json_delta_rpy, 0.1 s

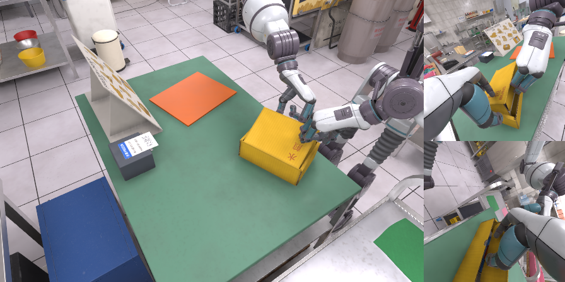R 502 -49 110, 43 15 -89, -30 95 1, 29, tips 22 24 153, 22 92 155, 9 54 93. L 510 68 136, -5 -22 -97, -86 51 -7, 29, tips 21 -24 154, 22 -93 155, 9 -54 93. Base. Camera 1068 398 731, -35 -60 -72, -86 52 -1

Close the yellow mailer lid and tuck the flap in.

{"right": {"position": {"x": -1.0, "y": -0.3, "z": -1.9}}, "left": {"position": {"x": -1.0, "y": -1.1, "z": -3.0}, "rotation": {"roll": 0.5, "pitch": 0.9, "yaw": 0.8}, "grip": 0.24}}
